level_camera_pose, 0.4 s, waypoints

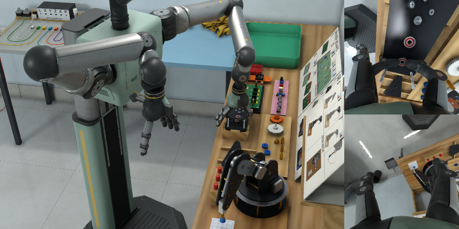R -82 956 1243, 0 100 -1, 54 1 84, 126, tips 0 -75 145, 23 74 147, 0 74 147, -23 74 147. L 226 1306 1794, -4 100 -1, 100 4 -2, 14, tips 0 18 129, 23 -82 144, 0 -14 131, -23 -79 145. Camera 1353, -2 57 82, 100 4 0
R480739561500600499554501584126t500500500i500500500m500500500r500500500 L557826699496600499600504498014t500500500i500500500m500500500r500500500

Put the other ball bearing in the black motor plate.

R480739560500600500554500584126 L557827698495600498600505498000t500485490i500495496m500523484
